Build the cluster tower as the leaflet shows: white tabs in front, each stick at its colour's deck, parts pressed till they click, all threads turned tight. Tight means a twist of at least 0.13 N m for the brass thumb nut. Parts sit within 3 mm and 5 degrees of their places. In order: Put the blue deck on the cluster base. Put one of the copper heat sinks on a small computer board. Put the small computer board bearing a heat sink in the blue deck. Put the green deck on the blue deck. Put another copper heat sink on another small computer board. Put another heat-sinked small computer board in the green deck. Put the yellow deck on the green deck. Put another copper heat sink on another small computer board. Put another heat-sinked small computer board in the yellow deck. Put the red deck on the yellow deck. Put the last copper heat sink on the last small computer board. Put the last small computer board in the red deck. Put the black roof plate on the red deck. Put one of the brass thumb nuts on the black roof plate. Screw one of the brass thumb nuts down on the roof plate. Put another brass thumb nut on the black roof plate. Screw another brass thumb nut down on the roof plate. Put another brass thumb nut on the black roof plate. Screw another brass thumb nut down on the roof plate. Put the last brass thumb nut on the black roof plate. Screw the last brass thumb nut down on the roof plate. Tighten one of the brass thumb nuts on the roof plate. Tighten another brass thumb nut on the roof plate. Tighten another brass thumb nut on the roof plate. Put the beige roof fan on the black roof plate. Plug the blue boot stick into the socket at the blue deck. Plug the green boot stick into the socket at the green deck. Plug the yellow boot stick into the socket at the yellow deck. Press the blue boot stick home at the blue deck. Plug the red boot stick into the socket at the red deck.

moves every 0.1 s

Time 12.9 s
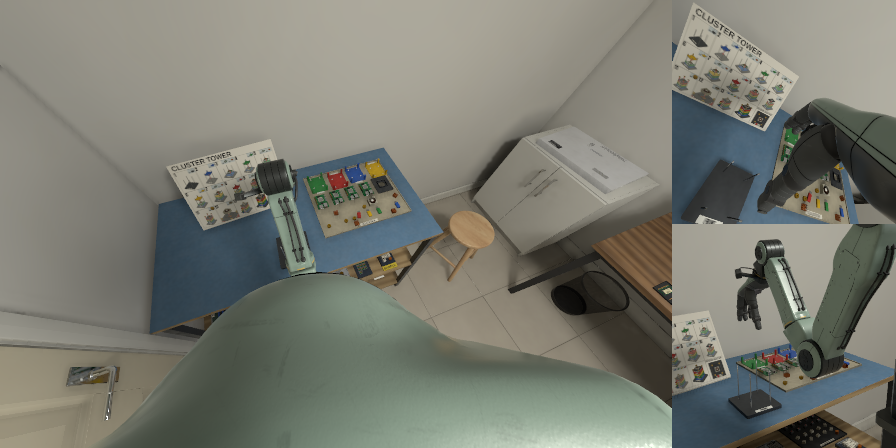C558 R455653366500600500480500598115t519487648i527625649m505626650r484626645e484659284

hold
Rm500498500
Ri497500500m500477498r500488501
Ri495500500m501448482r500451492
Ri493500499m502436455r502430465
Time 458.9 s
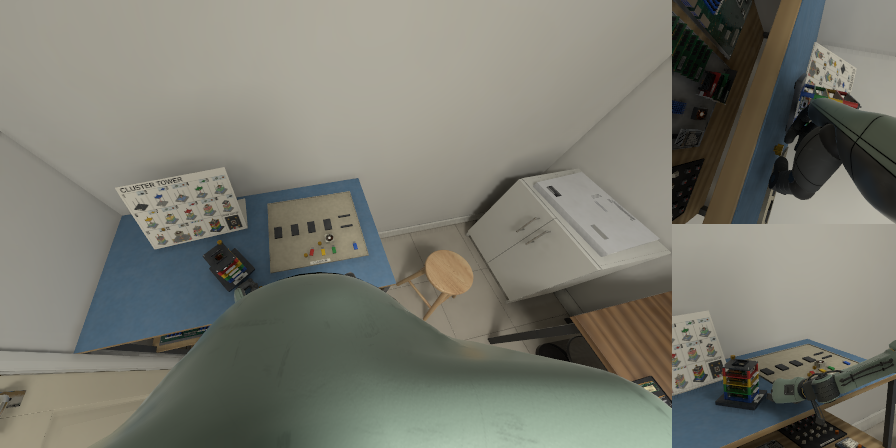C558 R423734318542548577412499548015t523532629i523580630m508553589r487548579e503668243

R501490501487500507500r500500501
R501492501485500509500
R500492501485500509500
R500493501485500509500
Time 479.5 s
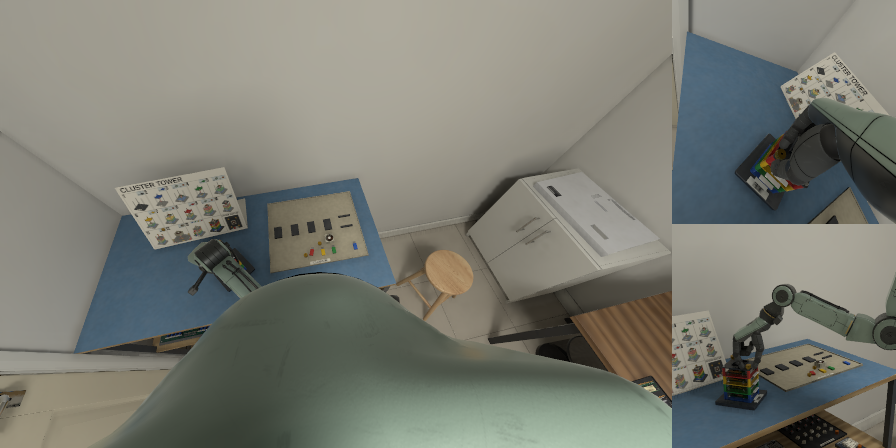C558 R389699322501600500411500546011t520535649i521578651m508552588r487548579e481665259

R500500500499467500500
R500500500499466500500m500500501
R500500501499464500500
R500499501499463500500
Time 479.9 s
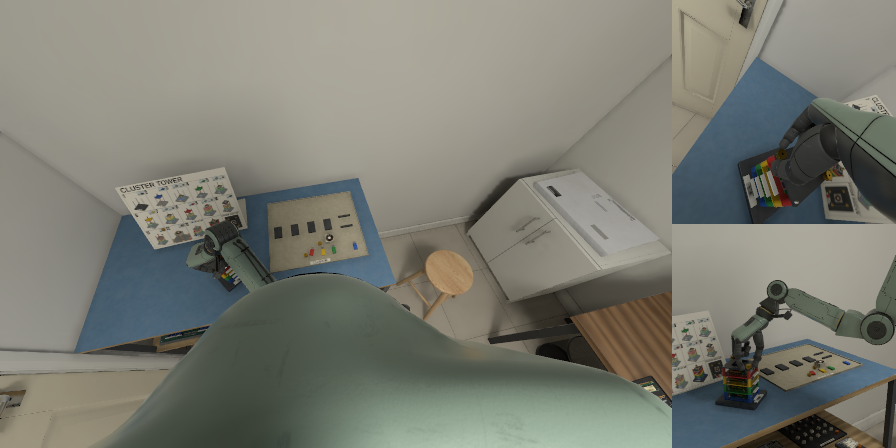C558 R389699322501600501400501494012t520535649i521578651m508552590r487548579e476663268

R500499501499461500500t500504500i501494500
R500500500499459500500t500506500i501492500
R500500500499461500500i501492500
R500499500499477499500t500505500i500497499
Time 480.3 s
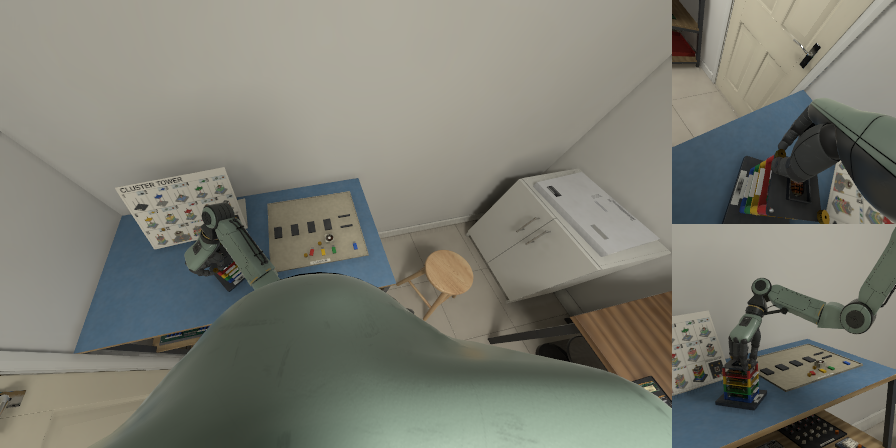C558 R389699322499600500421500439005t520539649i521573651m508552590r487548579e466656281

R500500500500498499500t500504499i501493498m500500499
R501500499500520499500t500509497i501488496m500500497r500501498
R501500499500535500500t501512496i502485496m500500496r500500496
R501500500500540500500t502511496i502488496m500500496
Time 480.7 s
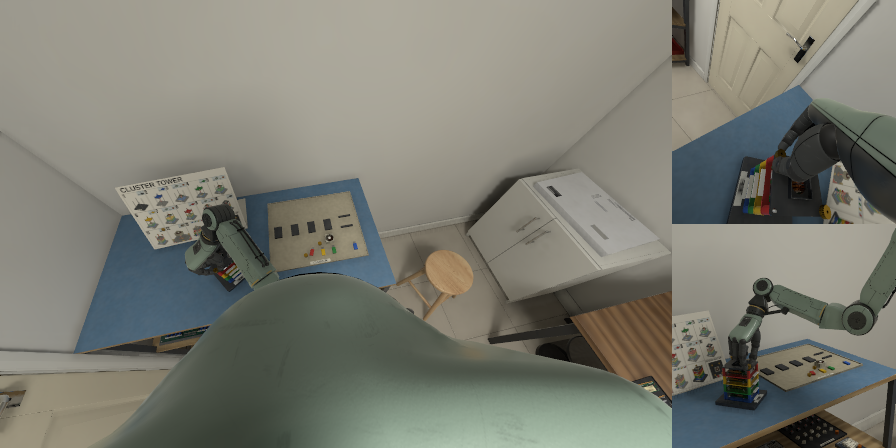C558 R389699322501600500409501458003t518540649i521571651m508553587r487549577e470659277

R501499500500540500500t503512496i502487495m500500496r500500497
R501500500501539500500t504514496i503485495m500500496r500500497
R501499500501537501500m500500496r500500497
R501499500501535501500i502485495m500500496r500501497
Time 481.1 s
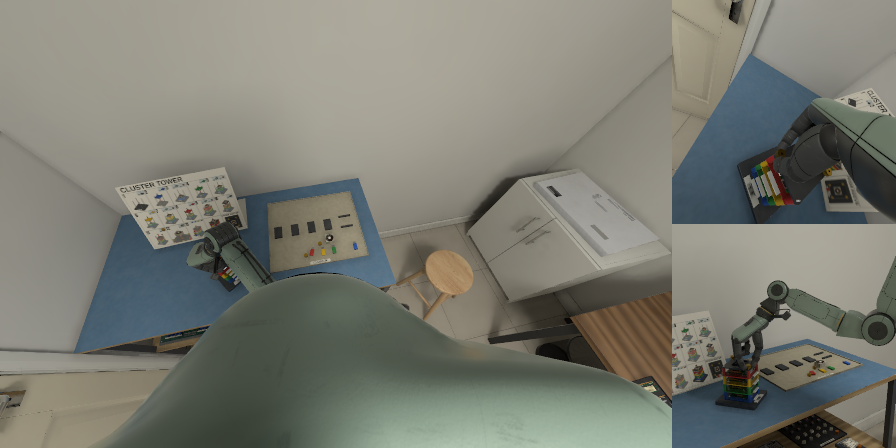C558 R389699322500600499401501515003t518540648i522571651m508553582r487549573e478664264

R501499499501533500500m500500496r500501497
R500499499501533500500
R500499500501532500500t504513496m500501497r500501497
R500499499501532500500
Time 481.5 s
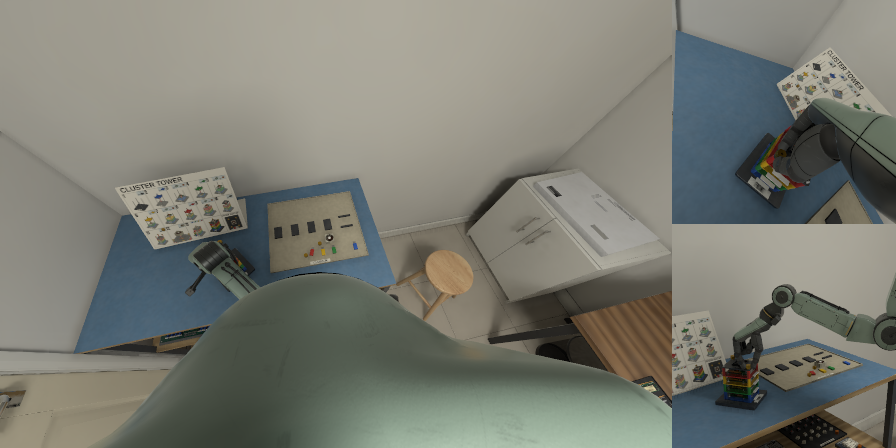C558 R389699322500600500420500560003t518540648i521571650m508553578r487550570e481666257

R500499499501533500500
R500499500500533500500m500500499r500501499
R500499500500533500500
R500499499501534499500
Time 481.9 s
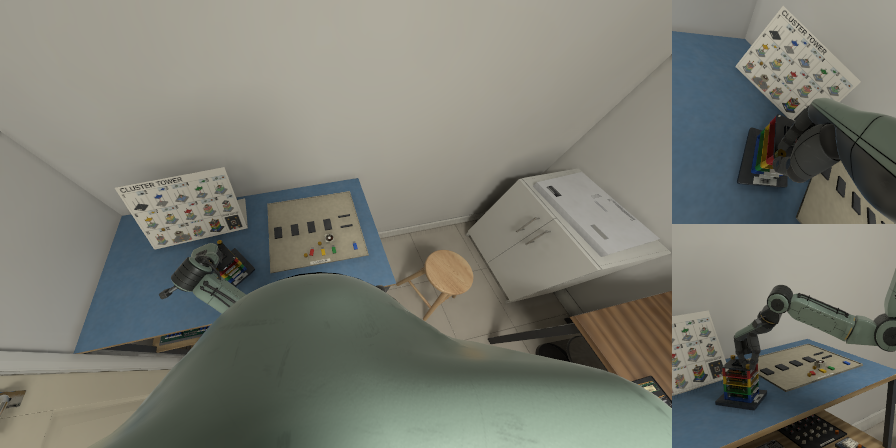C558 R389699322499600499459500591003t519540648i521571650m508554576r487551568e478665256

R500499499501537499500
R500499499500538499500
R500499499500540499500
R499499500500542499500
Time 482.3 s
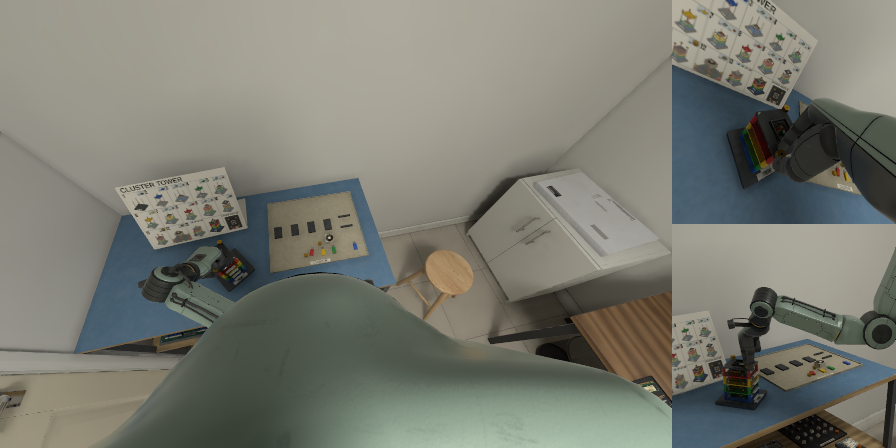C558 R389699322500600500515500599003t519540648i521571650m508554576r487551568e466662258

R499499500500527499500t502508498i501492498
R499499499500492499500t500501500i500499500
R500499499500467499500t501500500i500501500
R501499499500460500500t501499500
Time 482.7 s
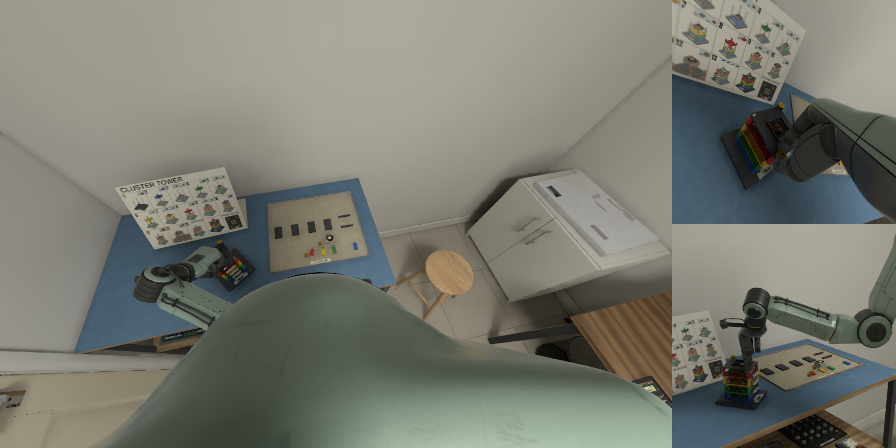C558 R389699322501600500514500599005t519539649i521573651m508554576r487551568e466662258

R501500500500461500500i500500499
R500500500500463501500t500499500
R500500500500465501500t500496500i500504500
R500500500500467501500t500495500i499505500m500498504r500498505
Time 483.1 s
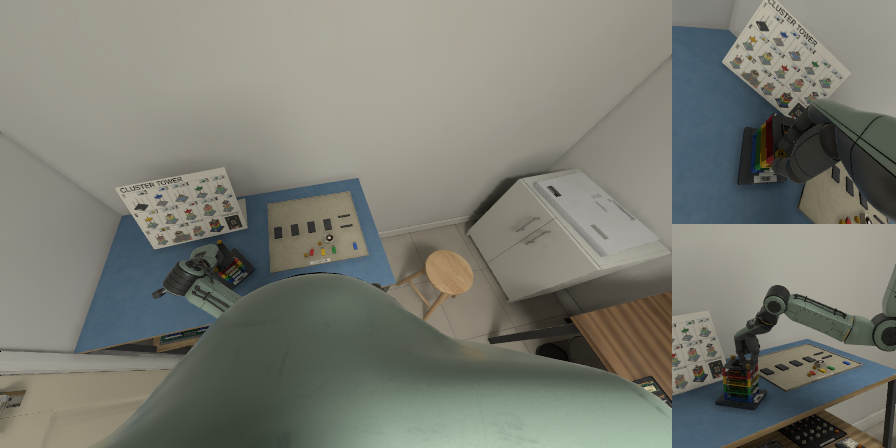C558 R389699322501600500458500591008t519537649i521575650m508554576r487551568e478665256

R500499500500468501500t500497500m500499509r500497508
R501500500500468500500i500501500m500501507r500497508
R500500501500468500500m500500503r500499506
R500500501499469501500m500500503r500500504
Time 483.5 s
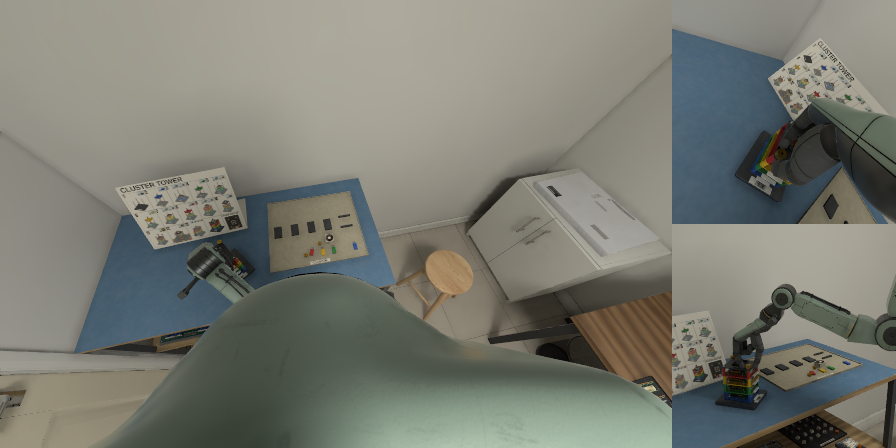C558 R389699322501600501420501561013t519534649i521578651m508553584r487548577e481666257

R500500501499468501500m500500503
R500500500500467500500m500500503
R500500500499467500500m500500503r500500501
R500499501499466500500
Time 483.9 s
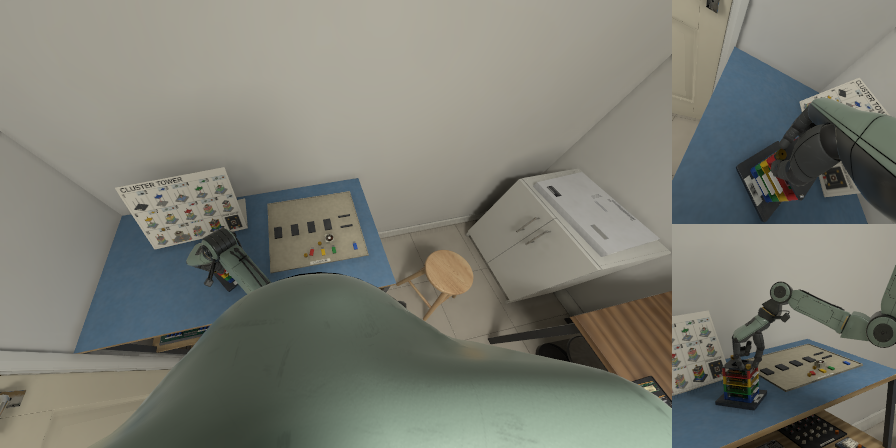C558 R389699322500600501401500516012t519534649i521578650m508552587r487548579e478664264

R500500501499463500500m500500502
R500500500499462500500t501501500i500497500
R500500500499460499500t500505500i500494500
R500500500499458499500i500494500
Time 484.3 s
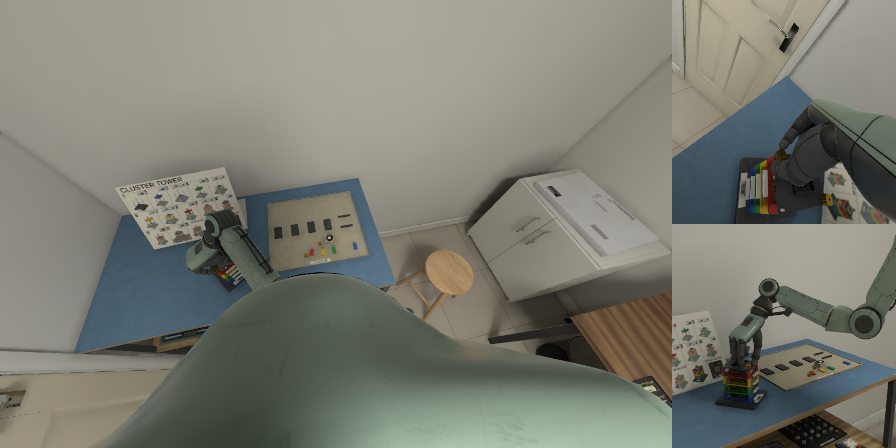C558 R389699322500600501409500459009t519536649i521575651m508552589r487548580e470659276

R500499501499468500500t500504500i501493500
Rt500504500i501493500
R501500500499509499500t501503499i501495498
R502500499500528499500t501508497i502490496m500500497r500501497
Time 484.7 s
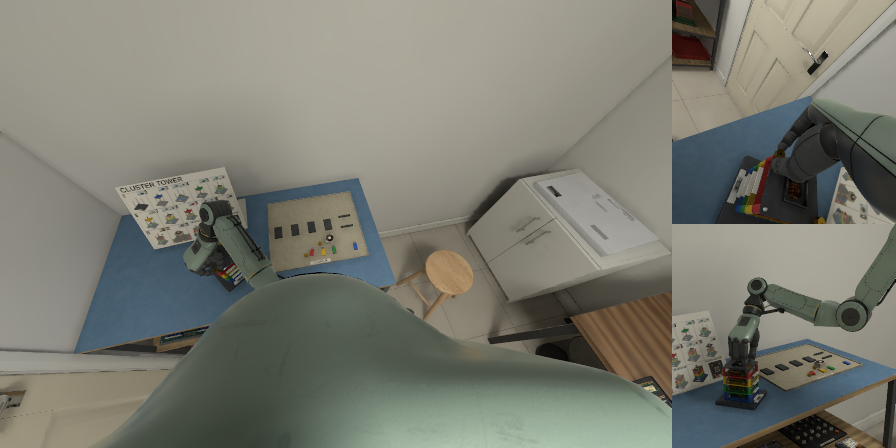C558 R389699322500600500420500440004t519539649i521572651m508552589r487548580e466656281

R501500499500539500500t501513496i502486494m500500496r500500496
R501500500500541500500t502513496i502485495
R501499500500539500500m500500496r500500497
R501499500501538500500m500500496r500500497
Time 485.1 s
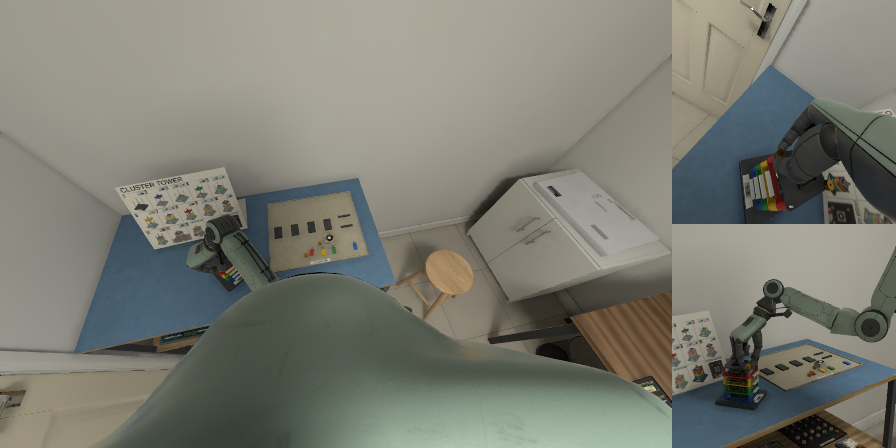C558 R389699322501600499400501494003t518540648i521571650m508553585r487548575e475662269

R501499500501536500500t504512497m500500496r500500497
R501499499501534501500m500500496r500501497
R501499499501533501500m500500496r500501497
R500500499501533500500
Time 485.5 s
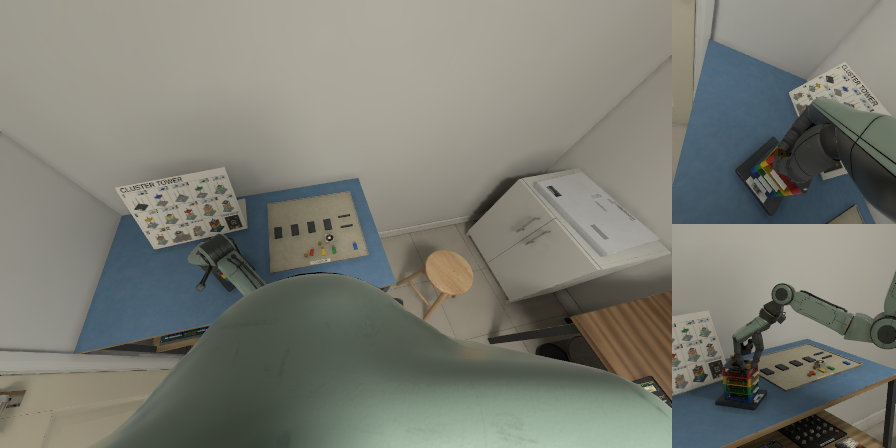C558 R389699322500600500411500545003t519540648i521571650m508553579r487549571e481665259

R500500499500533500500m500501497r500501497
R500499499500532500500
R500500499501532499500
R500500499501533499500r500502499
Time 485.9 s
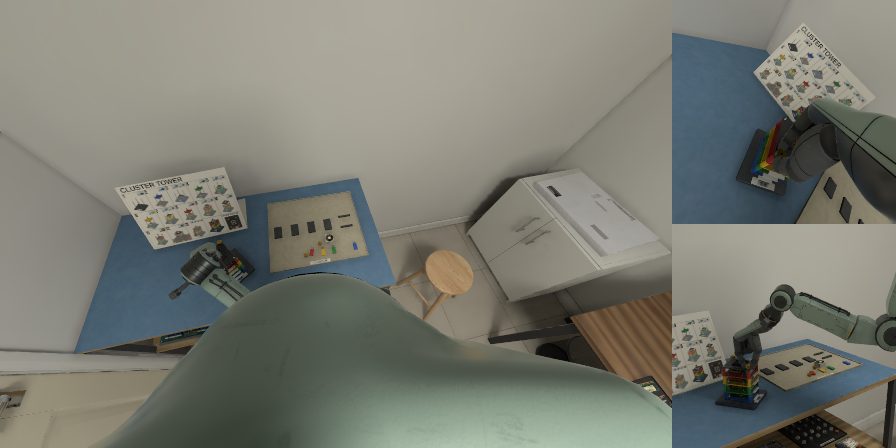C558 R389699322500600500442500582003t519540648i521571650m508554577r487550568e480666256

R500499499501534500500
R500500499500536500500
R499500499500538499500
R499500499500539499500
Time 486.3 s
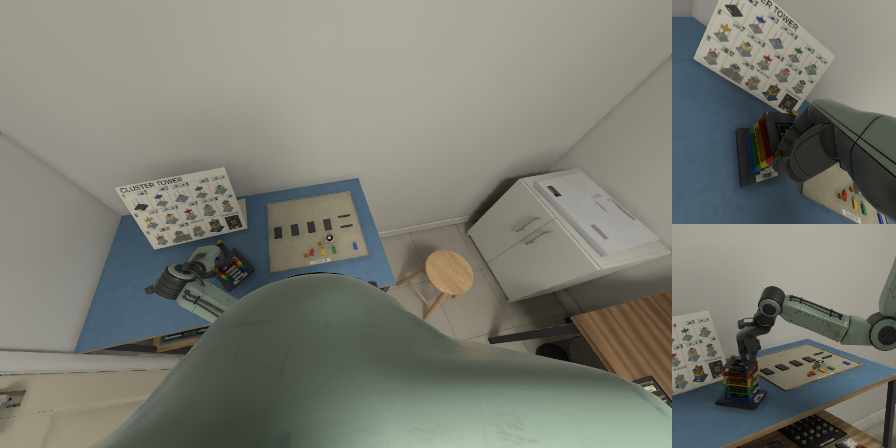C558 R389699322499600500485500599003t519540648i521571650m508554576r487552568e471664257

R499500499500541499500
R499500499500538499500t502510497i502488496m500500499
R499499500500510499500t501504499i501495499
R499499500500477499500t501500500i500501500m500500501
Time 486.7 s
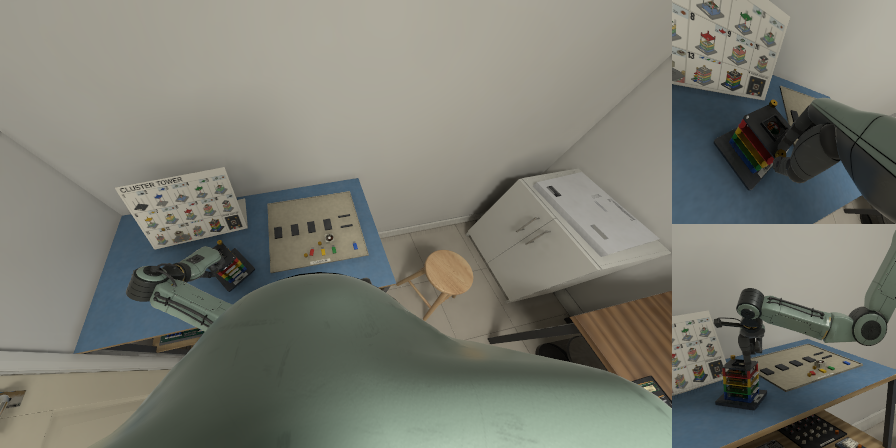C558 R390699322500600500534500594004t518540648i521571650m508554576r487552568e461660260

R500499499500462500500t501499500m500500501
R501500499500461500500i500501500
R500500500500462500500t500499500
R499500500500464501500t500497500i500501499
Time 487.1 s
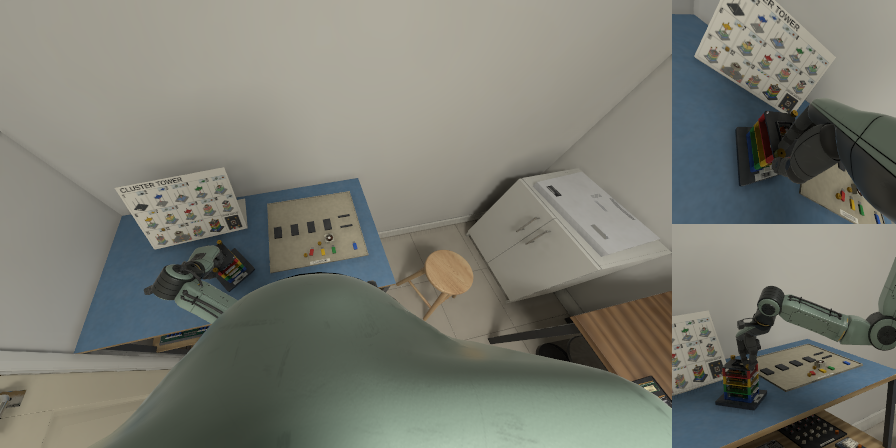C558 R389699322501600500484500599006t519539648i521574651m508554577r487552568e473664257

R500500500500466501500t500496500i500503499
R501500500500467501500
R501500500500468501500t500499500i499503500m500499502r500499502
R500500500500469501500m500498505r500498506
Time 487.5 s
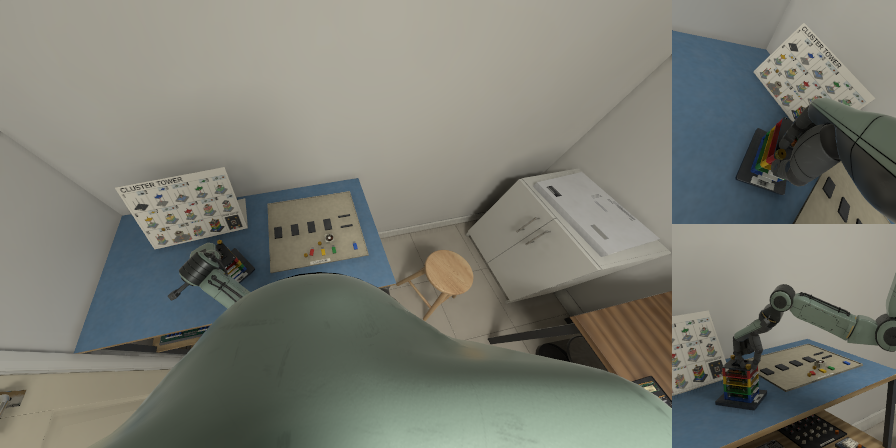C558 R389699322501600500433500574011t519535648i521577650m508553577r487552568e480666256

R499500500500469501500m500500504r500499506
R500500501499468500500m500500508r500499507
R500499501499468500500r500499506
R500499501499467500500m499500506r500498505
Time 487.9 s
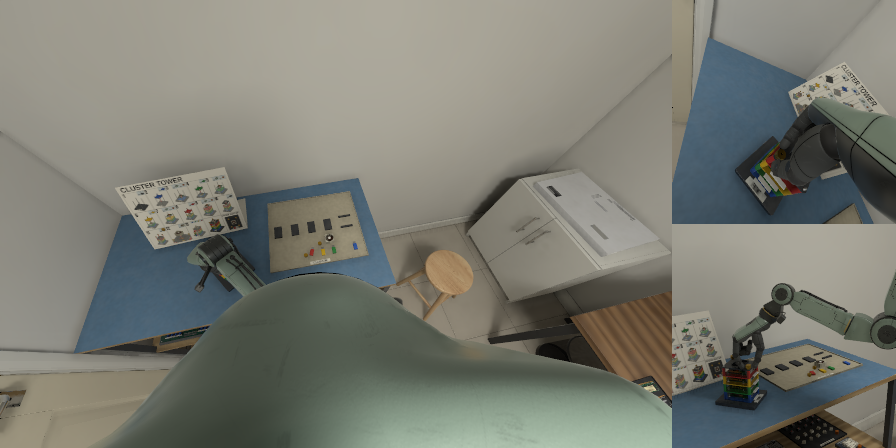C558 R389699322501600500406501534011t519535648i520578650m508552586r487550577e480665261

R500500500499466500500
R500500500499464500500m500500503
R500500500499463500500
R500500501499461500500t500502500i500497500m500500501
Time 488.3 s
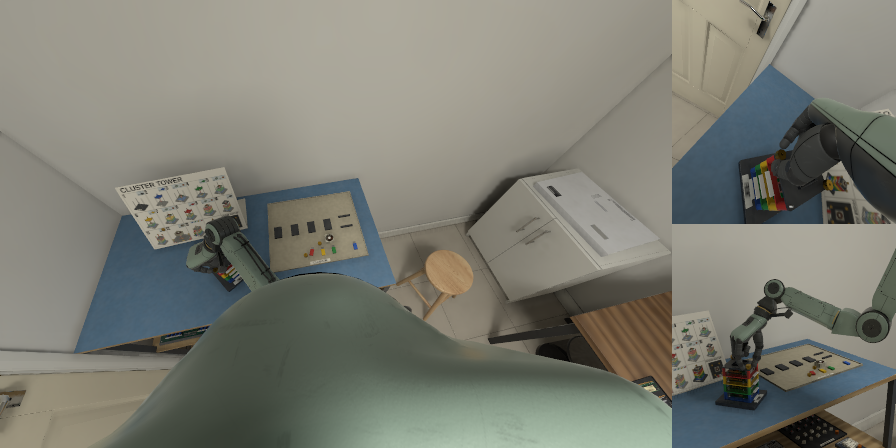C558 R389699322500600501402500481011t519535648i520578650m508552589r487548579e474661271

R500500501499459500500t500504500i500495500
R500500501499461499500t500504500i501495500
R500499500499477499500t500504500i501495500
R501499499499498499500t500504500i500499500
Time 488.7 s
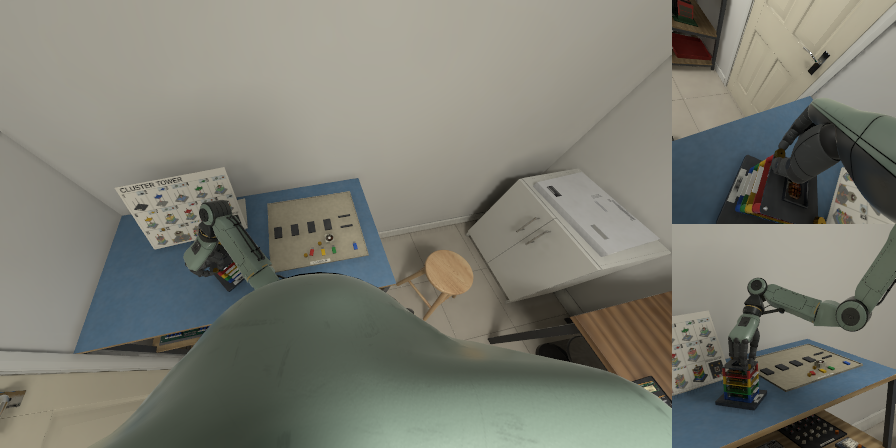C558 R389699322500600500424500435005t520539649i521573650m508552590r487548580e465655282

R501500499500519499500t500501499i500498499
R501500499500535500500t501506498i501493498m500500498r500500498
R501500499500531501500t502511496i502487496m500499496r500500496
R501500499500515500500t502513497i502486496
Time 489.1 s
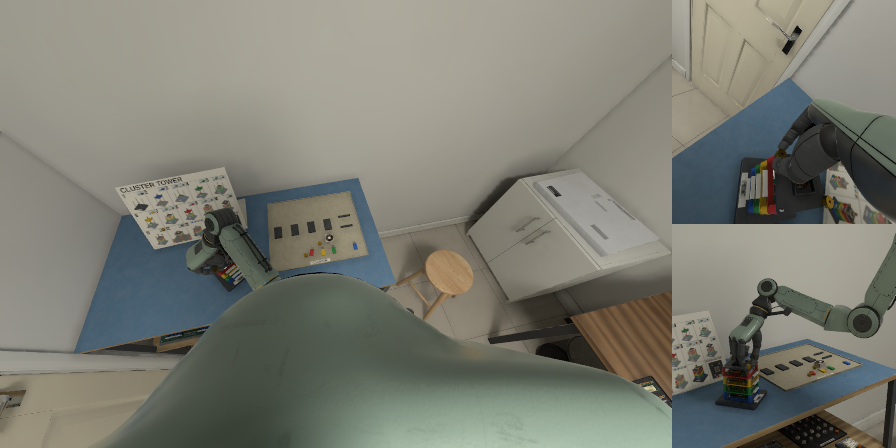C558 R389699323500600500406500467003t519540648i521572650m508552588r487548577e471660275

R500500500t502512497m500500496r500500496
Rt503512497m500500496r500500497
Rm500500496r500500497
R501500500500510500500m500500496r500501497
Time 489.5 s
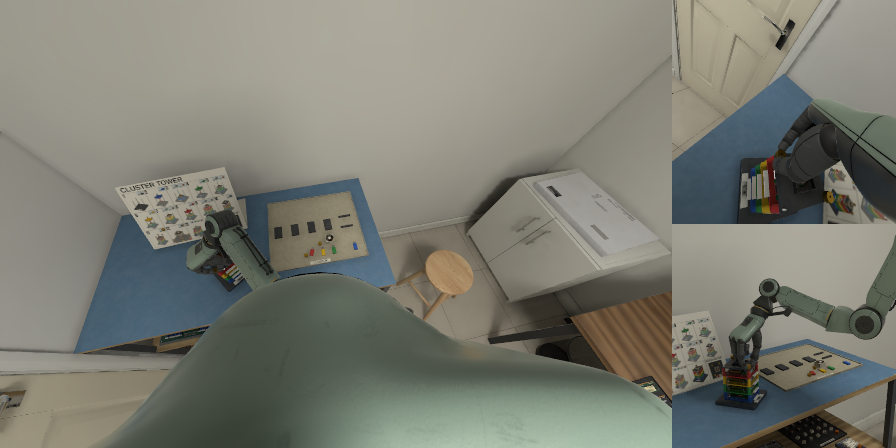C558 R389699322501600500405500470002t519540648i521571650m508552583r487548573e472660273

R501500500500525500500
R501500500501535500500m500500496r500501497
R500500500501536500500
R500500500501534501500m500501497r500501497
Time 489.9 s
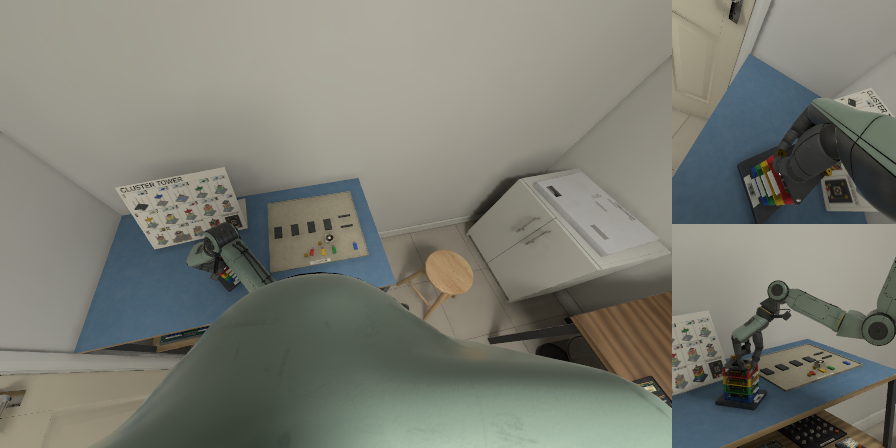C558 R389699323501600500401501515002t519540648i521571650m508552578r487550570e478664265

R501500500501533501500
R500500500500533500500
R500500500500533500500t503512497m500501499r500501499
R500500499501532500500
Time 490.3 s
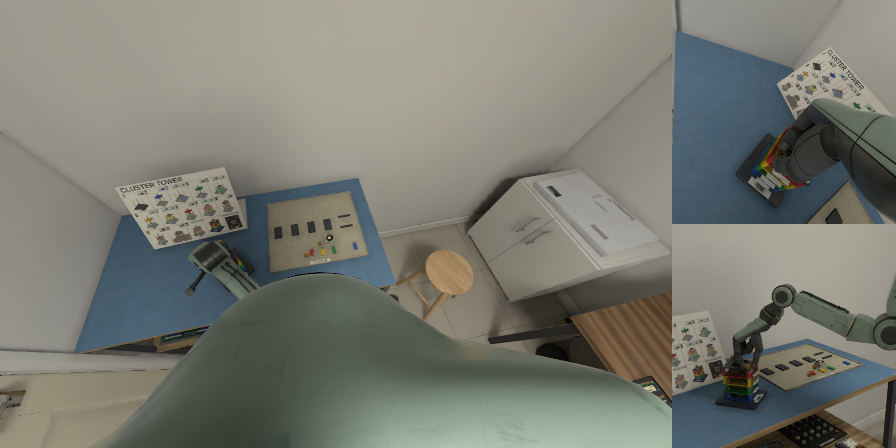C558 R389699322500600499421501561003t519540648i521571650m508553576r487551567e481666258

R500500500501532500500
R500500500501532499500
R500500500500533499500
R500500500500534500500
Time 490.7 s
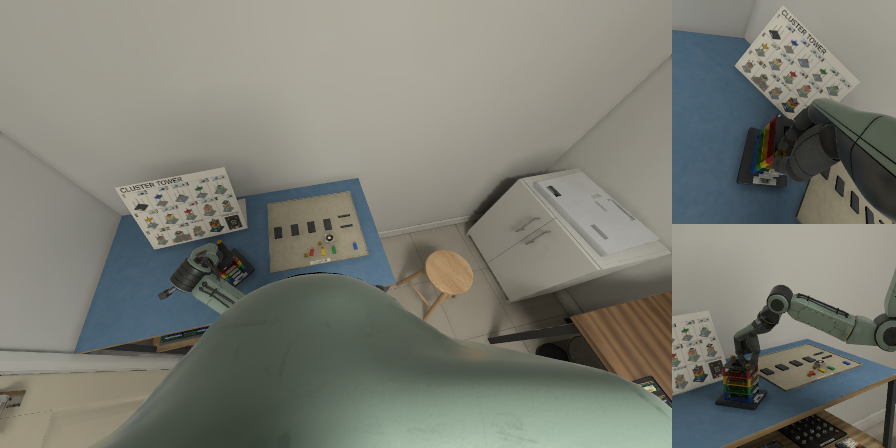C558 R389699323500600500460500591003t519540648i521571650m508554576r487551567e478665256

R500500500500536500500
R500500499500537499500
R500500500500539499500
R499500500500541499500
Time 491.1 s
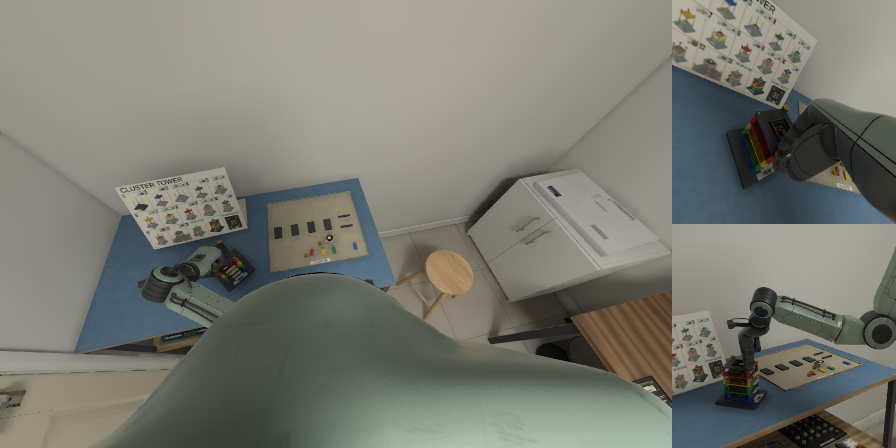C558 R389699322500600500515500599003t519540649i521571650m508554576r487551567e466662258

R500500500500526499500t502507498i501493498
R500500500500492499500t500501500i500499500
R500500500499467500500t501500500i500501500
R501500499499460500500t501500500
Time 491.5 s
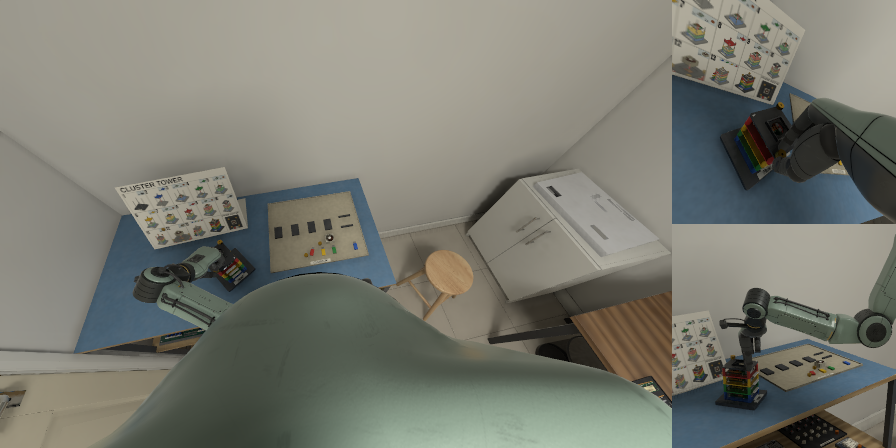C558 R389699323500600500514500599006t519539649i521573651m508554576r487551567e466662258

R501500500500461500500t500499500i500501500
R500500500500462501500
R499500500500464501500t500496500i500503500
R500500500500466501500i500504499
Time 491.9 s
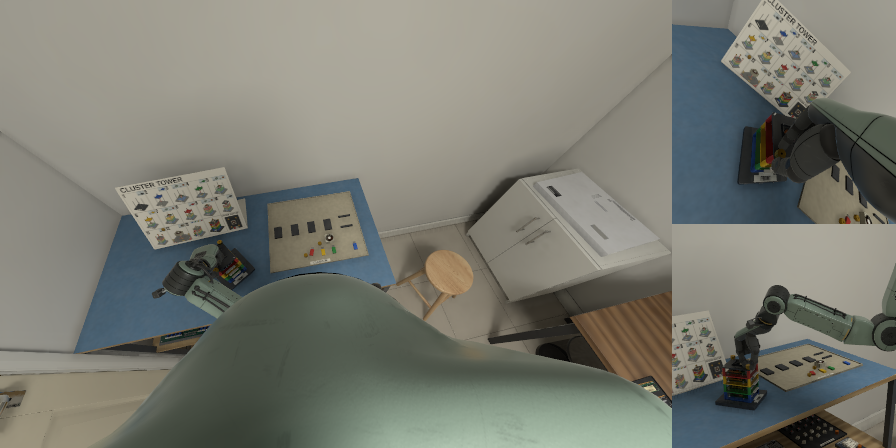C558 R389699322501600500459501591008t519537649i521575650m508554576r487551567e477665256

R500500500500467501500i499504499
R501500500500468501500i499502500m500500502r500499502
R500499501500468501500r500498505
R500499501500468501500i500499500m500497505r500498507
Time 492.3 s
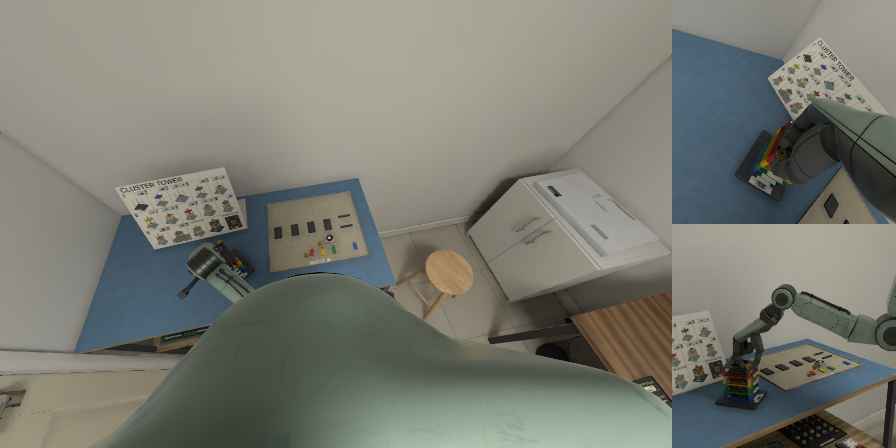C558 R389699322501600500421501561012t520535649i520579650m508554577r487550569e481666257

R500500501499468501500m500497505r500499507
R500500500499467501500i500499500m500500504r500499506
R500500500499467500500m500500503r500500504
R500499501500466500500m500502506r500500503
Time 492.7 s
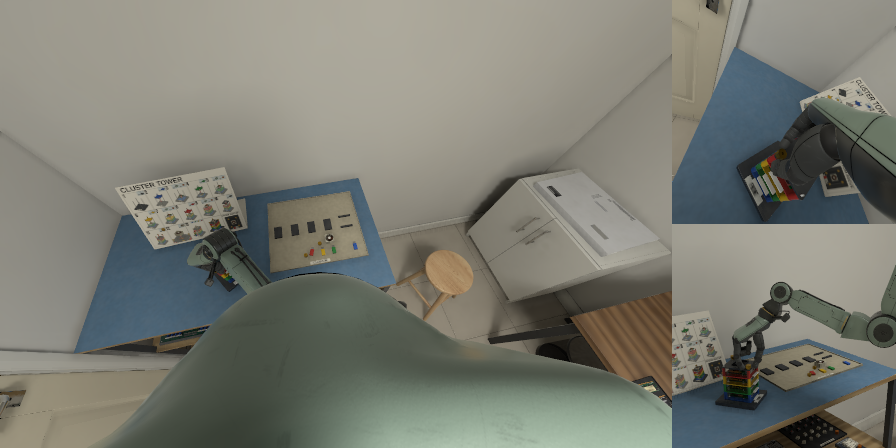C558 R389699322500600500402500522011t520535649i520578650m508552582r487548577e478664264

R500499501499463500500r500500502
R500500500499461500500t500502500i500498500m500501505
R499500501499460500500t500505500i501495500
R499500501499458500500t500505500i501495500
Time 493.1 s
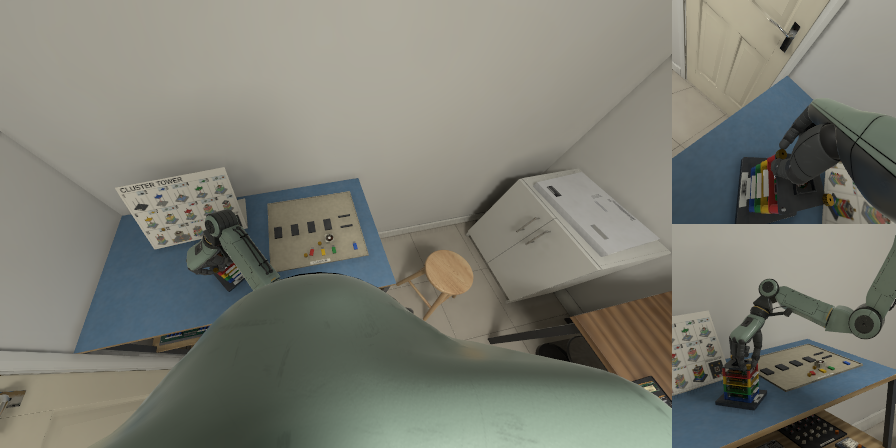C558 R389699322500600501409500459008t520537649i521576650m508553589r487548579e470659276

R500499501499468500500t500505500i501495500
R500499500t499500500i500495500
R500500499499509499500t499503499i500496499
R501500499500528499500t500508497i501492497m500500498r500500498
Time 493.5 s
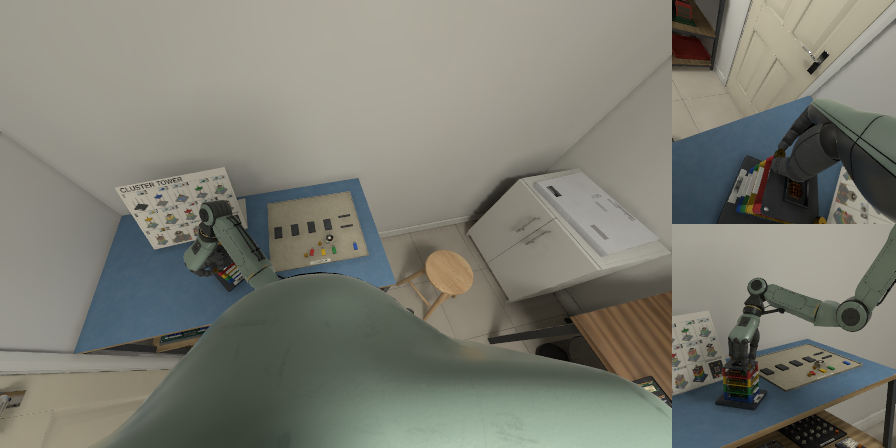C558 R389699322500600500420500440005t519539649i521572651m508553589r487548579e466656281

R501500500500539500500t501515495i502488495m500500496r500500496
R501500500500541501500t502514496i502487496
R500499500501539501500t503513496i502487496m500500496r500500497
R500499500501537500500m500500496r500500497
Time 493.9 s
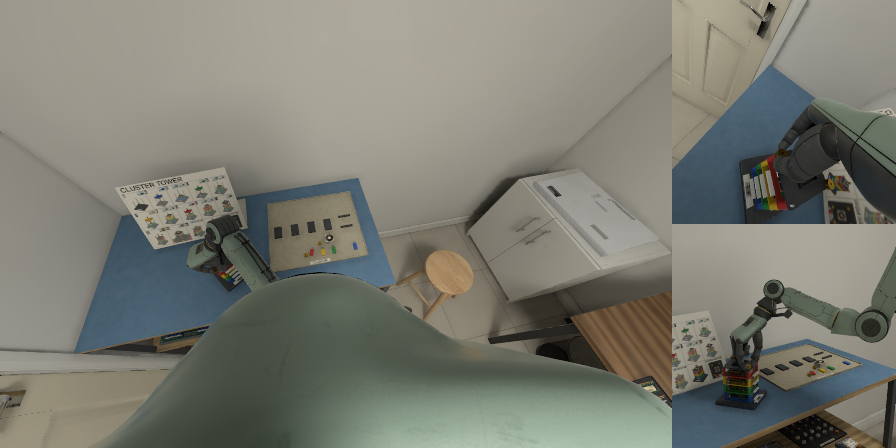C558 R389699322501600500400501494003t518541648i521572650m508553585r487549575e475662268

R500499500501536500500m500500496r500500497
R500499500501534501500m500500496r500501497
R500499500501533501500m500500496r500501497
R500499500501533500500
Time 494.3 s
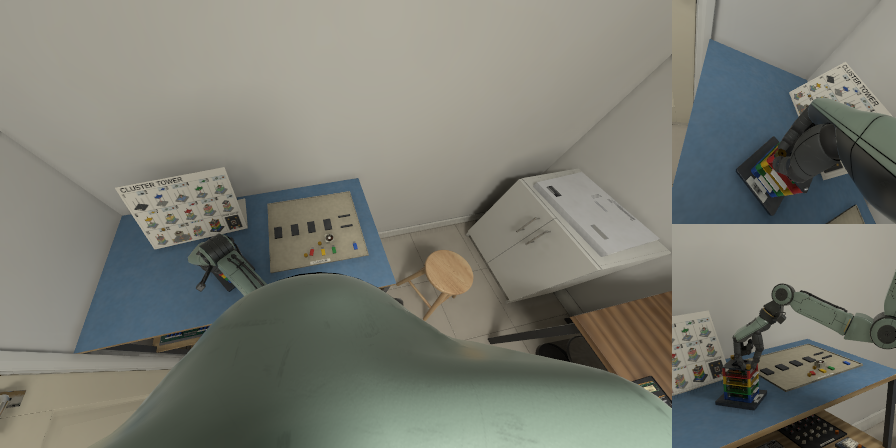C558 R389699322500600499411500545003t519541648i521572650m508553580r487549571e481665259

R500499500501533500500m500500497r500501497
R500499500501533500500
R500500500500532500500t503513496m500501498r500501498
R500500500500532500500
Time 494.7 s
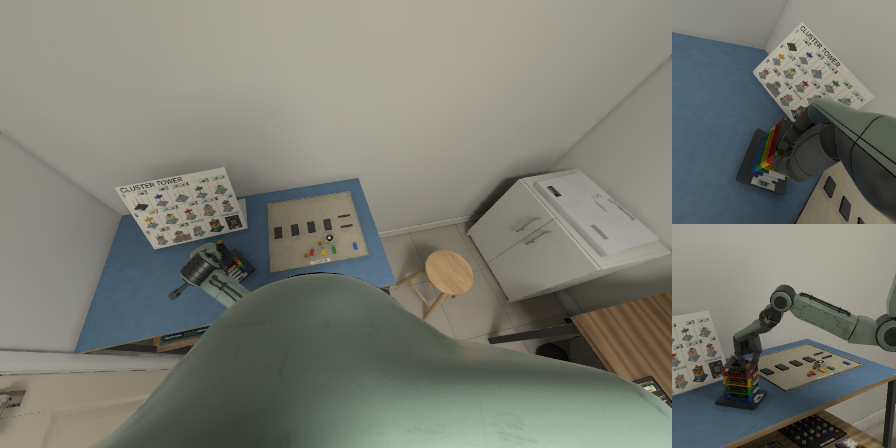C558 R389699322500600500443500582003t519541648i521572650m509553577r487551568e480666256

R500500500500533499500
R499500500500535499500
R499500500500537499500
R500500500500539499500
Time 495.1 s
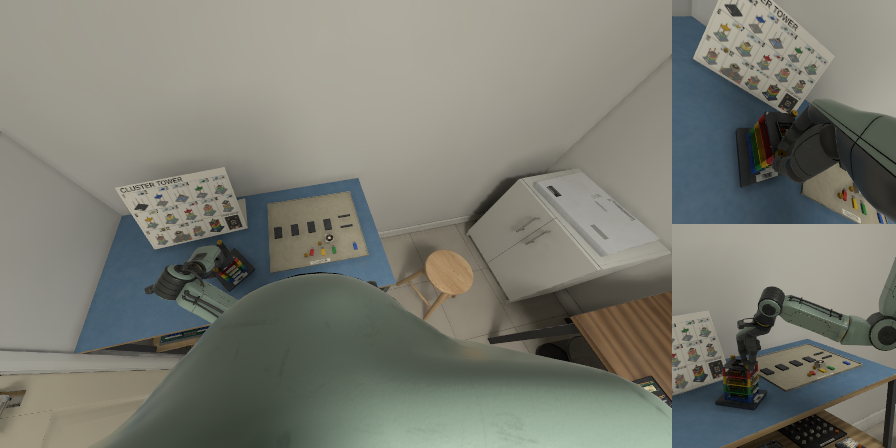C558 R389699323500600500493500600003t519540648i521571650m509554576r487551568e471664257

R500500500500541499500
R499500500500538499500t502511497i501490497r500501499
R499500500499509499500t501504499i501496499r500501500
R500500500499476499500t500499500i500501500r500499500
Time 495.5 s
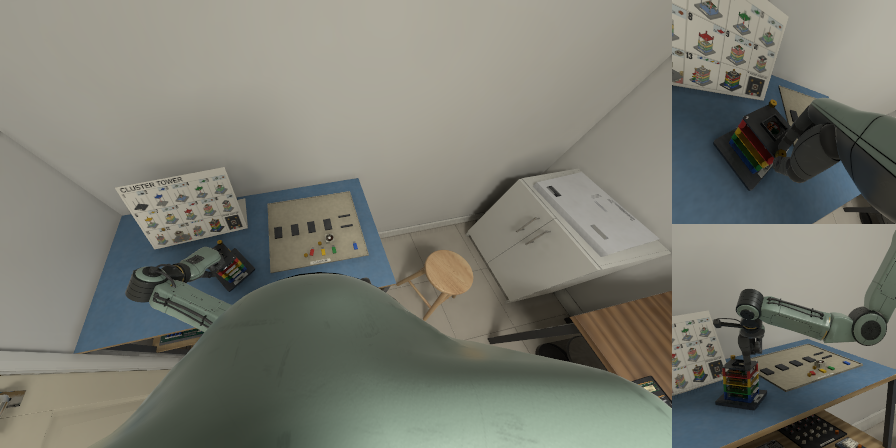C558 R389699322500600501538499592004t519540648i521572650m509554576r487551567e461660260

R501500500499461500500r500499501
R501500500499460500500t500499500
R500500500500461500500i500500499
R499500500500463501500t500498500i500502500
